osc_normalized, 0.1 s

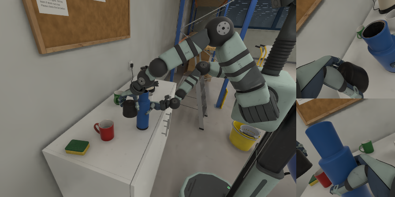R 566 223 129, 25 93 -26, 97 -26 0, 68, tips 13 -2 105, 18 81 106, 3 77 105, -10 79 102. L 556 340 220, 0 -1 -100, -100 0 0, 74, tips 13 9 104, 17 -77 105, 4 -77 105, -10 -73 102. Camera 174 779 589, 47 -74 -49, -83 -56 5

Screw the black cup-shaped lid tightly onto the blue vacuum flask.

[0.000, 0.000, 0.000, 0.000, 0.000, 0.000, -0.32, 0.000, 0.000, 0.000, 0.000, 0.000, 0.000, 0.000, 0.000, 0.000, 0.000, 0.000, 0.000, 0.004, -0.055, 0.134, 0.000, 0.013, 0.088, -0.45, 0.000, 0.000, 0.000, 0.000, 0.000, 0.000, 0.000, 0.000, 0.000, 0.000, 0.000, 0.000]
